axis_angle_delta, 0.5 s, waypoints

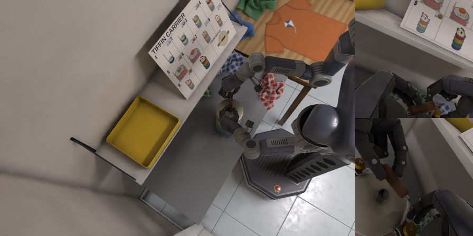R 436 55 257, 1 0 -100, 64 77 1, 28, tips 15 25 124, 24 68 125, 6 69 125, -10 40 66, -22 39 60. L 384 140 302, 30 -83 -47, -94 -34 0, 10, tips 15 -34 124, 24 -60 126, 6 -59 125, -10 -43 56, -22 -42 51. Base. Camera 207 579 1484, 29 -21 -93, -82 -55 -13

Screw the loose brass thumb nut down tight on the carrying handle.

right position: -0.2 0.0 0.0; rotation: -0.10 0.23 -0.97 0.1; gripper: 1.9; thumb: 0.0 0.1 0.0; index: 0.0 -0.7 0.0; middle: 0.0 -0.9 0.0; ring: 0.0 0.0 0.0; little: 0.0 0.0 0.0
left position: 0.0 -0.1 0.0; rotation: 0.21 -0.13 -0.97 0.5; gripper: 0.0; thumb: 0.2 -1.8 -0.6; index: -0.2 0.8 -0.3; middle: -0.1 1.3 -0.7; ring: 0.0 0.0 0.0; little: 0.1 0.1 0.1
base: 0.0 0.0 0.0
